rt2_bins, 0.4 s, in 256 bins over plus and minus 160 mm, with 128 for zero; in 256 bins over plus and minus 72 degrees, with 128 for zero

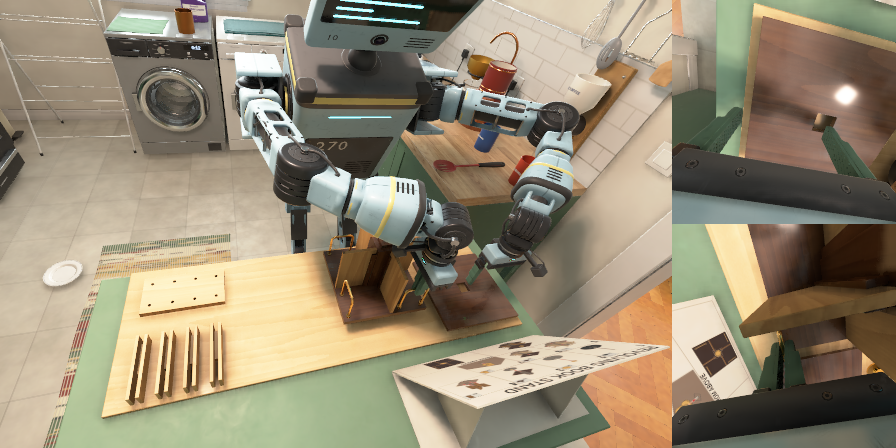R 534 69 138, 1 0 -100, -100 1 -1, 5. L 497 329 72, 0 0 -100, -1 -100 0, 104. Base. Camera 880 -309 749, -66 27 -70, 25 96 13

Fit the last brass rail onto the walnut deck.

0 128 128 123 128 128 128 205 128 128 110 128 128 128 14 128 128 128
